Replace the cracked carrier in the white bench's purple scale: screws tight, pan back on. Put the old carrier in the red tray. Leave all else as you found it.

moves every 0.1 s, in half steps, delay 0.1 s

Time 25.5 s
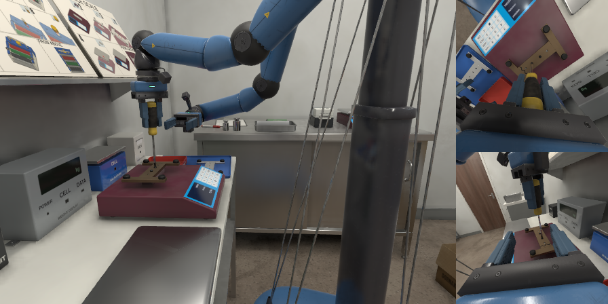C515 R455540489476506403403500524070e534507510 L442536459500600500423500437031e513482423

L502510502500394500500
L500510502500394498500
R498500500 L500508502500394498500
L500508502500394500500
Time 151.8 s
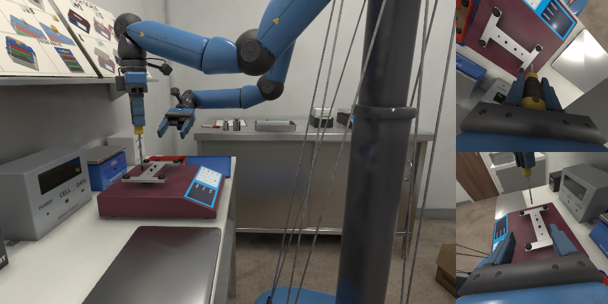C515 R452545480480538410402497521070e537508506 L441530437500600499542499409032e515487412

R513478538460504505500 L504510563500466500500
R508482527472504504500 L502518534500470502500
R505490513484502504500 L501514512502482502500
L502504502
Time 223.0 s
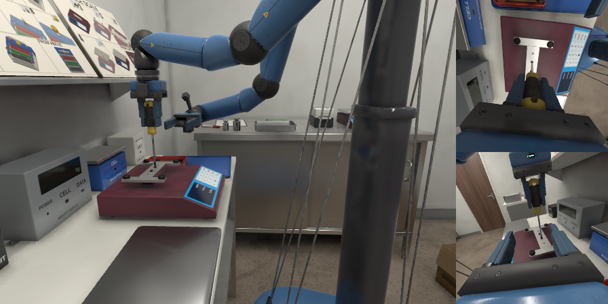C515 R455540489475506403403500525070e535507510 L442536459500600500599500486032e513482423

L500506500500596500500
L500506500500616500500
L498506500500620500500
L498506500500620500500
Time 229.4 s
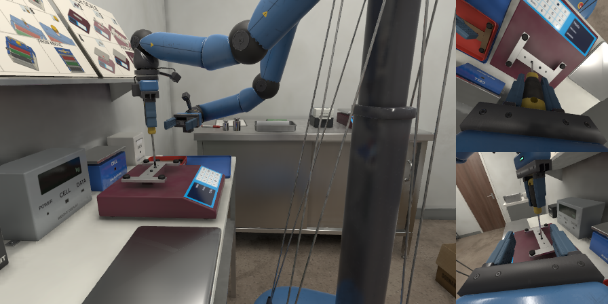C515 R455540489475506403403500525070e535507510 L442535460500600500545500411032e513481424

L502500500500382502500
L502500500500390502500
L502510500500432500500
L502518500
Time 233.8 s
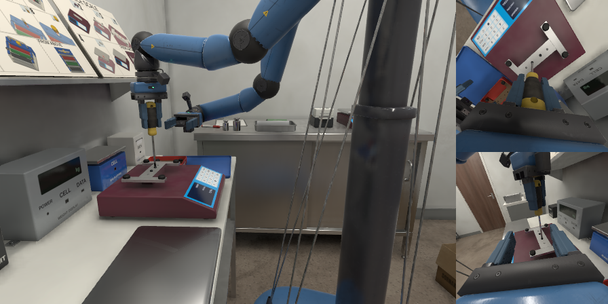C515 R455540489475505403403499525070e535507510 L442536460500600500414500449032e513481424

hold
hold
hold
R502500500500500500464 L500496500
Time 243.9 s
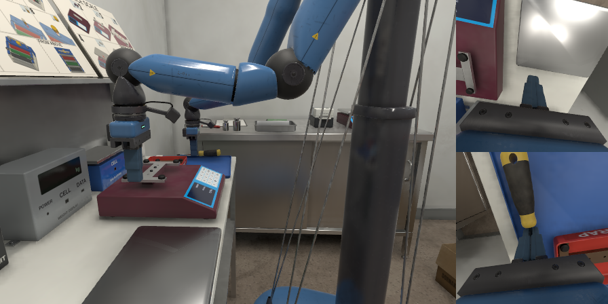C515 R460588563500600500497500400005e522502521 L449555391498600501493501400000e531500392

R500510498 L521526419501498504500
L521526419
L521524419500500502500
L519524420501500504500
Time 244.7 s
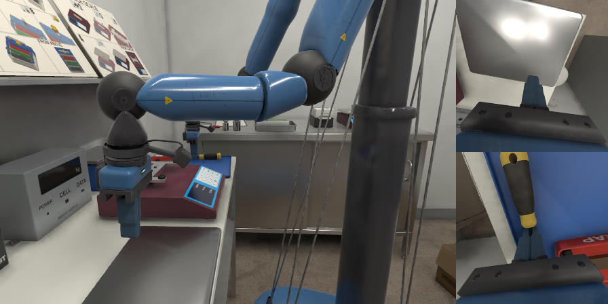C515 R460590563501600500497500400005e521501522 L458567355492600503494503400000e537502380

L519524420501498504500
L519524422501498504500
L518522432
L513514448500500502500
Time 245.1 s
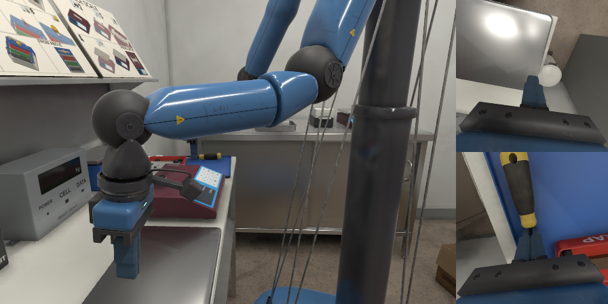C515 R460590563501600500497500400005e521501522 L462573337490599504494504400000e537500373

L508508474
hold
L500498500498500500500
hold
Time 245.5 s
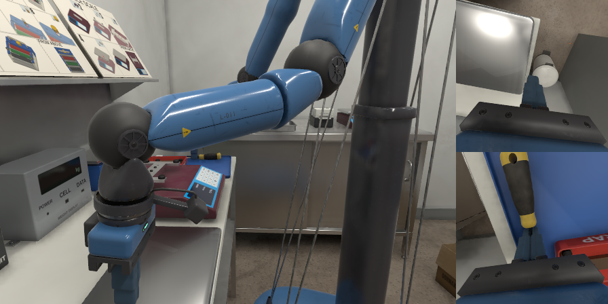C515 R460590563501600500497500400005e521501522 L464575330489599505494504400000e536499370

R500502500500500502525
hold
hold
hold
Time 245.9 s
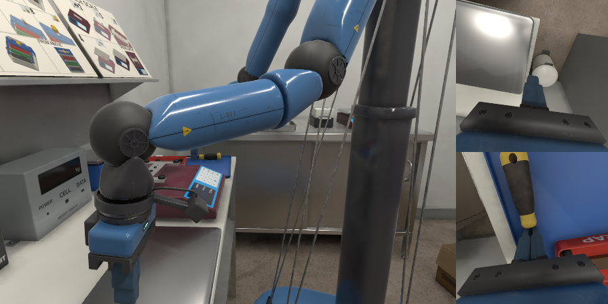C515 R460591563500600500497500400012e521501522 L464575330489599504494504400000e536499370

hold
hold
R500494500
R500472500 L500500500
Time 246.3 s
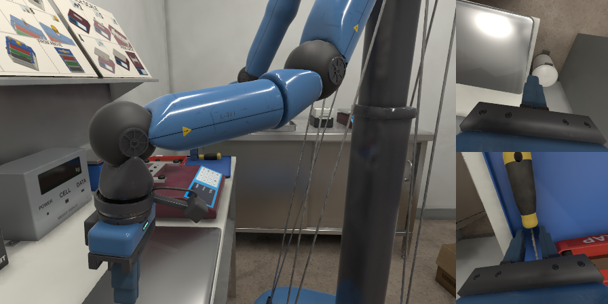C515 R460591563500600500497500400030e521501522 L464575330489599504494504400000e536499370

R502446498500500500470
R506430480
R513428456
R519448428
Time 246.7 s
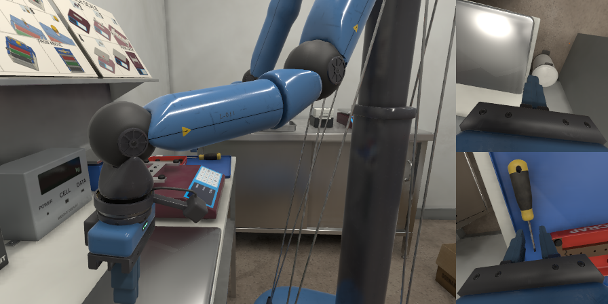C515 R461579560499600501497501400030e526504518 L464575330489599504494504400000e536499370

R522470409
R524482398
R526484396
R526486398
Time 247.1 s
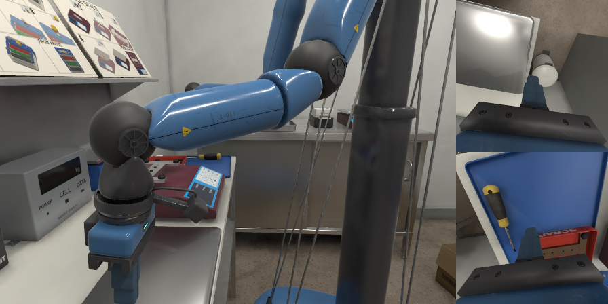C515 R466572540500600501497501400000e537508508 L464575330489599504494504400000e536499370

R526486398
R526484398
R524484398
R521486395
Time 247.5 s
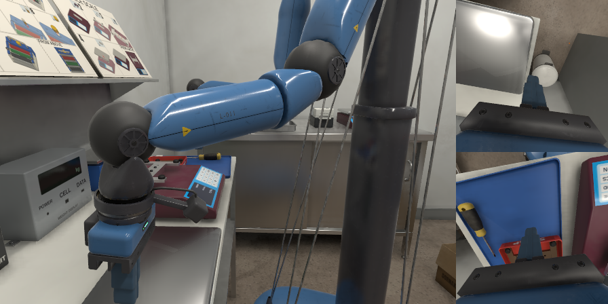C515 R471568518500600501497501400000e548510501 L464575330489599504494504400000e536499370

R517488394498500500500
R511490395
R507492394496502501500
R500496393497502503500
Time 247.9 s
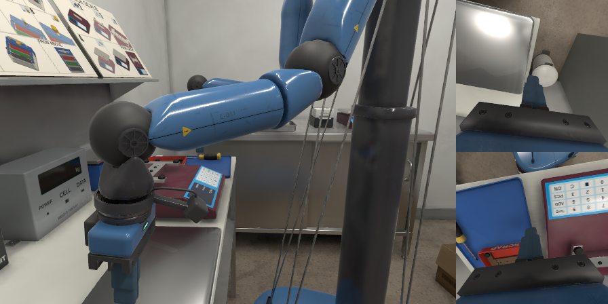C515 R474565495499600501497501400000e554510500 L464575330489599504494504400000e536499370

R496498392497502505500
R494498391
R494498391497500503500
R492498391497500503500
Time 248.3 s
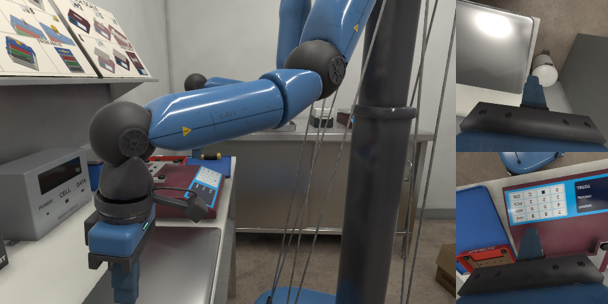C515 R473565472496600500496500400000e551510499 L464575330489599504494504400000e536499370

R492498393497502505500
R494496393
R494496393498502502500
R492498391497502503500
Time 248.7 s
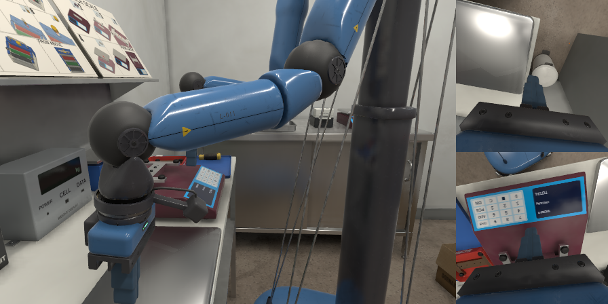C515 R472564448494600499495499400000e544509494 L464575330489599504494504400000e536499370

R494498391497500505500
R494496391497500505500
R494498393 L500502500
R494514403498502502500 L498512500
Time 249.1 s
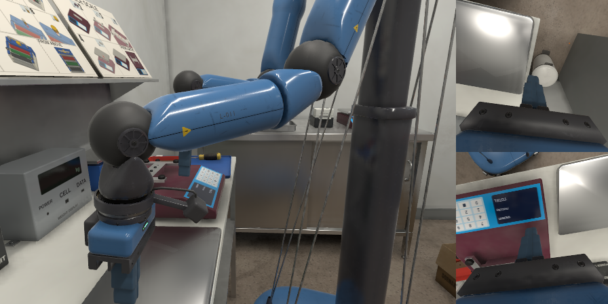C515 R470564425491600498494497400000e535506482 L464575330489599504494504400000e536499370

R494536417 L498524500
R497564451498500502500 L498528498500502500500
R500584482 L498528498
R500578500 L498526500
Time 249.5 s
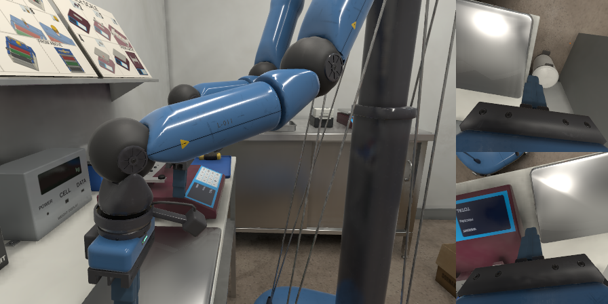C515 R469574410489599498494498400000e528501471 L464581330489599504493504400000e534498369

R498556502 L498524500
R500528502 L498514500
hold
L500498500500502500500
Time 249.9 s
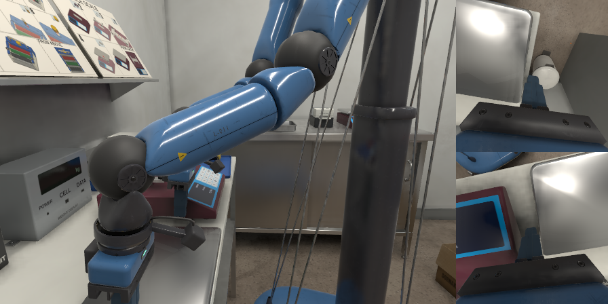C515 R469585410489599498494497400000e526499468 L463585330489599504493504400000e531496367

R500500500
hold
R500504502 L500502500
R498518502 L500518502
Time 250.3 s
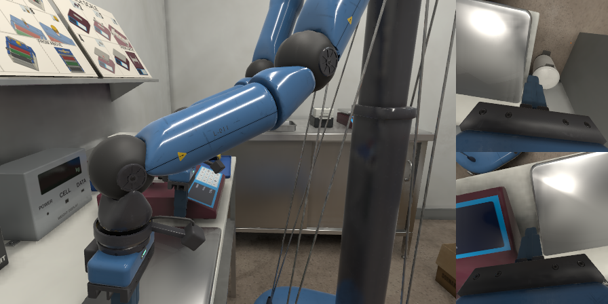C515 R469585410489599497494497400000e526499468 L463585330490599505492504400000e531496367

R498532500 L501532504
R499532494 L501534506
R500526492 L500526508
R499514488 L501514512
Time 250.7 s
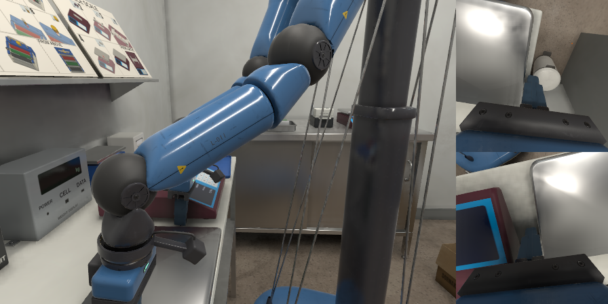C515 R469591410489599498494497400000e523498465 L463591330490599505492504400000e528494365

R499504486 L502504516
R500500482498500500500 L502500518
R499500478 L503500522
R499500478 L503504524
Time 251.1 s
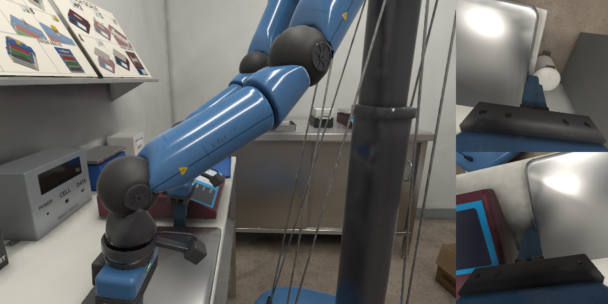C515 R469592409489599499493499400000e520494461 L463591332489599502493501400000e529495367

R499500478 L503506524
hold
hold
R499484478 L503490524
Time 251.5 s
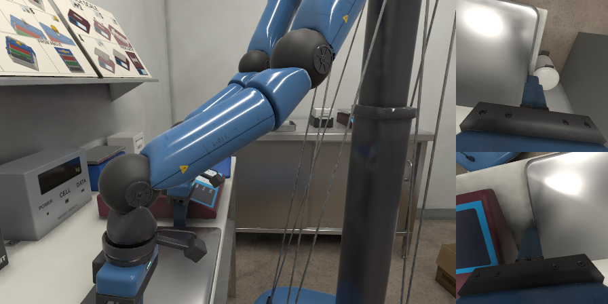C515 R469592409489599500493500400000e520494461 L463591332489599501493500400000e530495368

R499468478 L503474524
R494456475 L505470521
R497458476 L507474521
R497470476 L509486523
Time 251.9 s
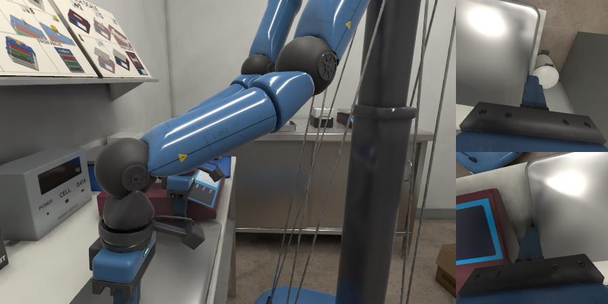C515 R469588409490599501493500400000e522496463 L462586332489599501493500400000e532497370

L507496521
hold
R494488475
hold
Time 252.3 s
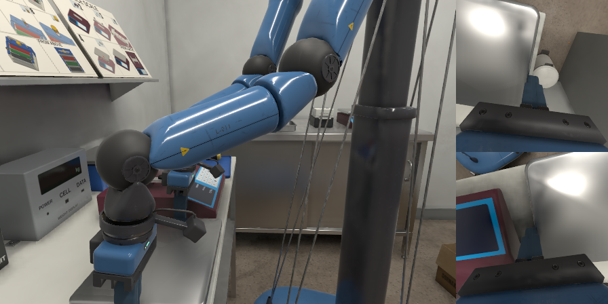C515 R469586409490599501493500400000e523497464 L463584332489599501493500400000e534498370

R497476476 L505494521
R497450476 L507468521
R497426476 L507444523
R495410479 L506426525
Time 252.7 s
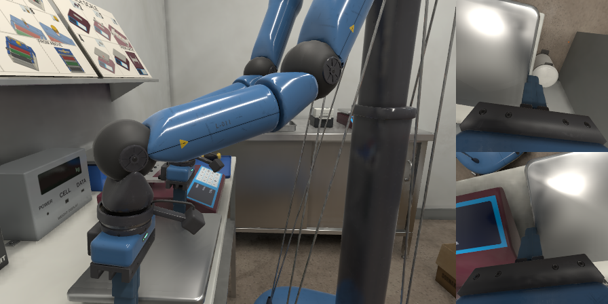C515 R469581409490599501493500400000e524498466 L463579332489599501493500400000e535499371

R491410490 L500424537
R482422512 L489438560
R473438537 L480454583
R469452552 L475468598
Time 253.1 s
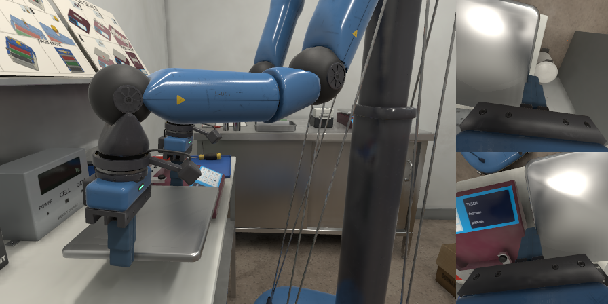C515 R467565414489599501493500400000e527501471 L461563337489599501493500400000e538501374

R468466558492500502500 L474480604
R471478564 L476492610
R472486566 L479498614
R472490568 L481502613
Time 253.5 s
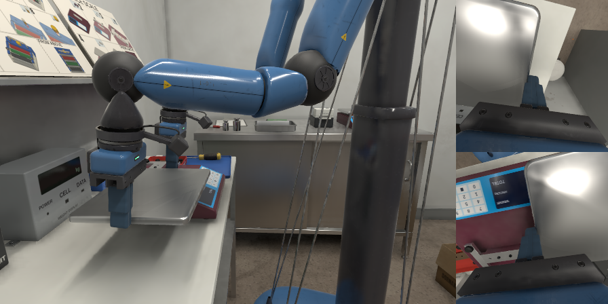C515 R461561432490599501492500400000e529504480 L455559355489599501493500400000e537502380

R472490568 L481502613
R472490568 L479502614
R472492568 L479500614
R473492570 L479500614
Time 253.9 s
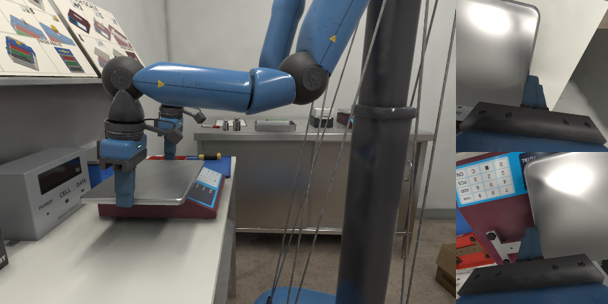C515 R456561451490599501492500400000e532506488 L449560375489599501493500400000e535502387

R473492570 L479500614
R475492569 L479498614
R473492570492498502500 L479498614
R472492568 L479498614
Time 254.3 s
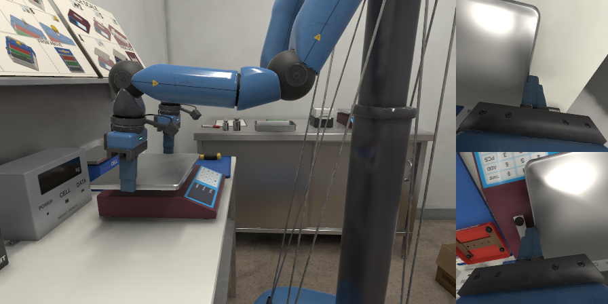C515 R450561471490599500492500400000e533507493 L444560395489599501493500400000e531500393

R472494568 L479498614
R474494565 L480498609
R479500550 L483502596
R487514523 L491516568
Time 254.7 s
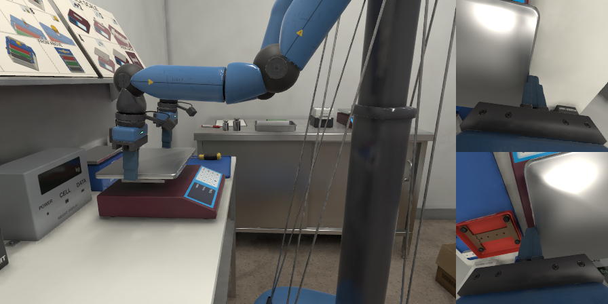C515 R445561490490599500492499400000e531507497 L439560413489599501493500400000e525497400

R494520499 L498520544
R498510484 L503512530
L501500524
hold
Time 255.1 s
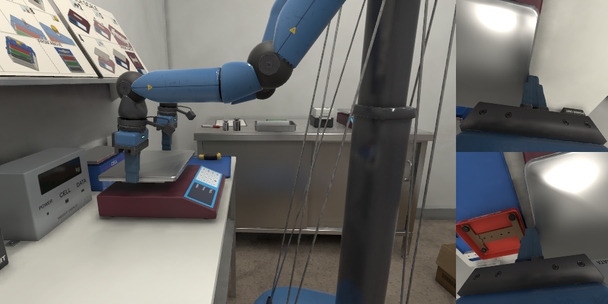C515 R444564494490599500492500400000e530507498 L438564418489599501493500400000e523495403

L501494524
hold
R498500480 L501498524
R498504480 L501506524
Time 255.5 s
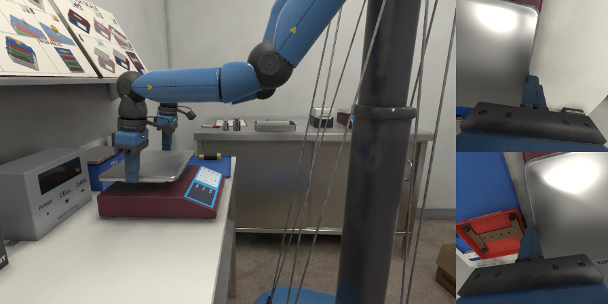C515 R444565494490599501492500400000e530507498 L438564418489599501493500400000e523495403

R499506480 L501508524
R499508478 L503508524
R499508478 L501506524
R499506480 L501508524
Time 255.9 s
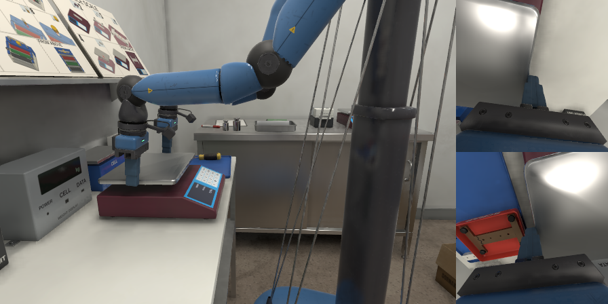C515 R444567494490599501492500400000e530507498 L438566418489599501493500400000e522495403

R499506480 L505508523
L505502523
hold
hold
R500502492 L503500512
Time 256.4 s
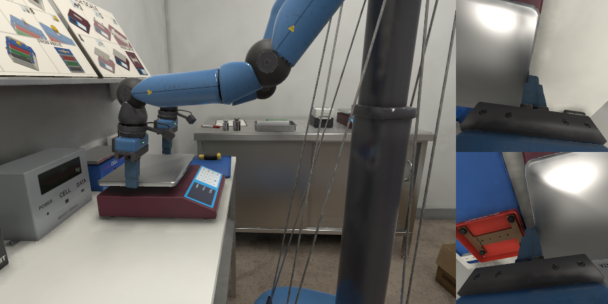C515 R444568494490599500492500400000e530507498 L438568418489599501493500400000e521494403

R501500504 L502498502
R502490510 L503488493
R505476515498500500540 L505474487502502500540
R522456516498500500540 L518456481502500500540
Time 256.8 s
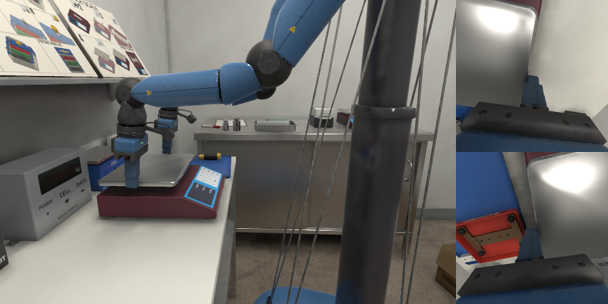C515 R444567495489599498493497400000e530507499 L438567417489599504492503400000e522495402

R541446517498500500540 L538446477502500500540
R565460522500500500540 L563460469500500500540
R582480527500500500540 L578482462500500500540
R575492522500500500540 L570494466500500500532
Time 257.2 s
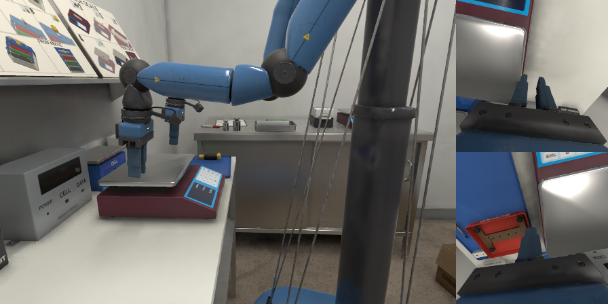C515 R452558499489599497493496400000e538509500 L446557412489599504492503400028e532500399

R555498516500500500540 L550498476
R527500510502500498540 L526500488500500498500
R505502503502500498535
hold
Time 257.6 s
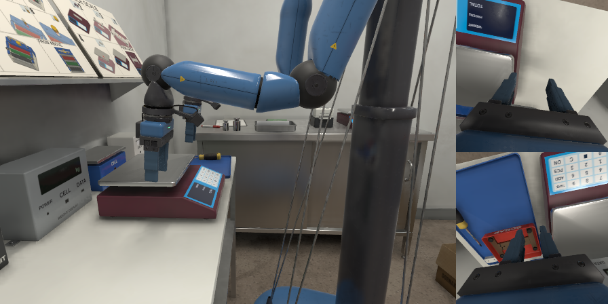C515 R465557503489599497493496400039e550510500 L457556406489599504492504400060e543505396

hold
R502498500
hold
hold
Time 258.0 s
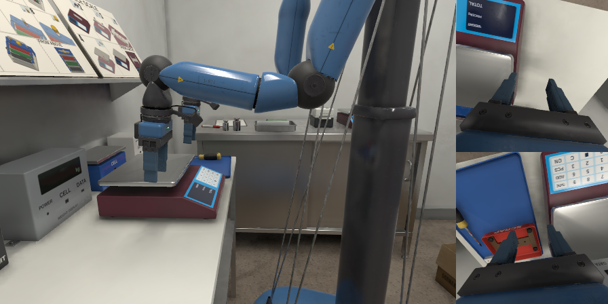C515 R464557503489599497493497400060e550510500 L457557406490599504492504400060e542505396

hold
hold
hold
hold
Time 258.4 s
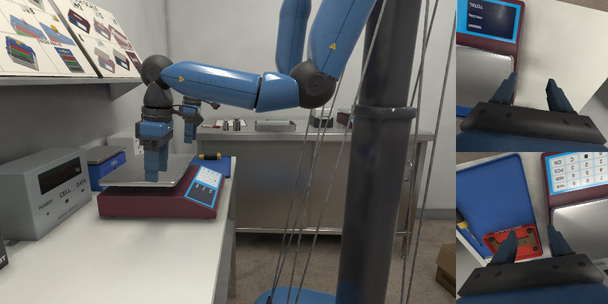C515 R464557503489599497493497400060e550510500 L457556406490599504492503400060e542505396

R500500500 L500500500
hold
R500500500 L500500500
hold
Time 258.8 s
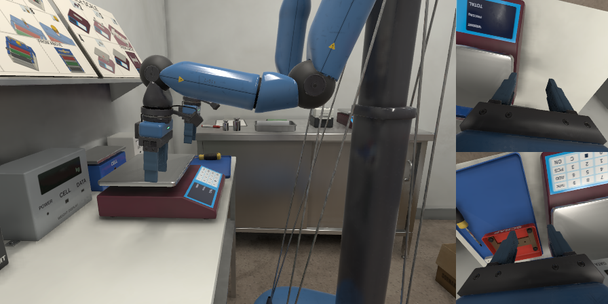C515 R464557503489599497493497400060e549510500 L457557406490599504492503400060e542505396

hold
hold
hold
hold
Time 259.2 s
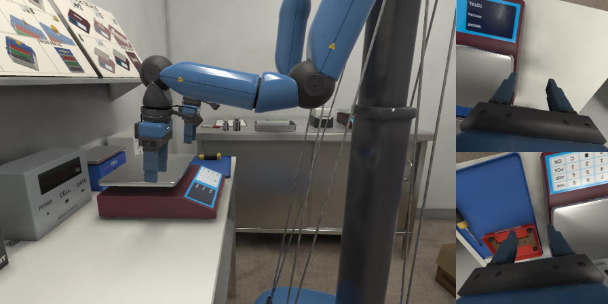C515 R464557503489599497493497400060e549510500 L457557406490599504492503400060e542505396

hold
hold
hold
hold
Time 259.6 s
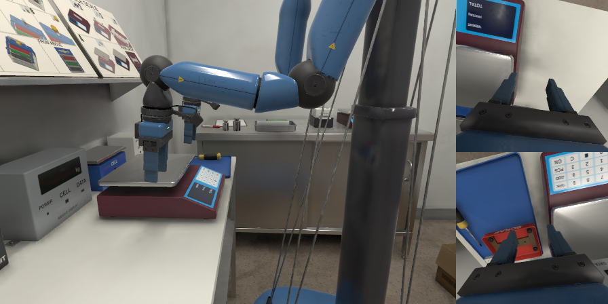C515 R464557503489599497493497400060e549510500 L457557406490599504492503400060e542505396

hold
hold
hold
hold
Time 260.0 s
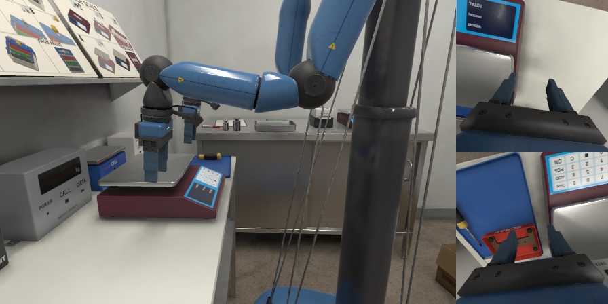C515 R464557503489599497493497400060e549510500 L457557406490599504492503400060e542505396

done
